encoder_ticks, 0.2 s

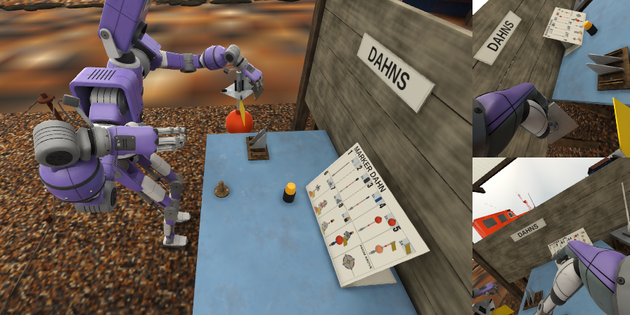R joints 14 55 80 115 112 -104 57, 263 -402 1290, 27 84 -47, 95 -31 0, 96, tips 15 -12 123, 21 106 124, 4 106 125, -13 107 122. L joints 63 50 -33 99 53 -65 -18, 593 277 1027, 31 25 -92, -75 66 -8, 0, tips 16 -39 123, 24 -51 125, 7 -52 125, -10 -42 56. Torso joints 482. Base. Camera 443 -885 1658, 2 71 -71, 100 -4 -2
2211,2678,2959,3356,3324,860,2692,96,15,-12,123,21,106,124,4,106,125,-13,107,122,2769,2617,1670,3171,2648,1311,1842,0,16,-39,123,24,-51,125,7,-52,125,-10,-42,56,482,0,0,2048

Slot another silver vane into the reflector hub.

2211,2678,2959,3356,3324,860,2692,96,15,-12,123,21,106,124,4,106,125,-13,107,122,2814,2632,1689,3164,2611,1243,1919,0,17,-55,117,21,-43,121,6,-45,121,-10,-42,56,482,0,0,2048
